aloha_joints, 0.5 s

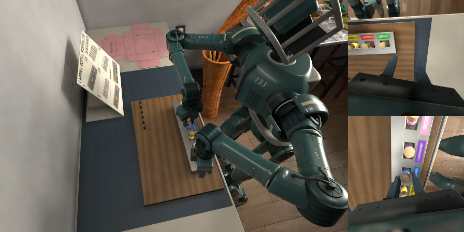R joints 90 22 -96 115 -93 84 164, 348 -29 77, 0 0 -100, -95 -32 1, 30. L joints 126 58 -122 123 -75 80 -138, 375 241 161, 0 0 -100, 28 96 0, 45. Torso joints 366. Base. Camera 551 571 914, -14 -61 -78, -98 22 0
[2.198, 1.009, -2.134, 2.139, -1.308, 1.388, -2.408, 0.41, 1.564, 0.385, -1.683, 2.005, -1.621, 1.472, 2.866, 0.27, 0.366, 0.000, 0.000, 0.000]

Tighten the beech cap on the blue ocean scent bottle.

[2.198, 1.009, -2.134, 2.139, -1.308, 1.387, -2.408, 0.41, 1.569, 0.387, -1.681, 2.006, -1.616, 1.471, 2.212, 0.27, 0.366, 0.000, 0.000, 0.000]
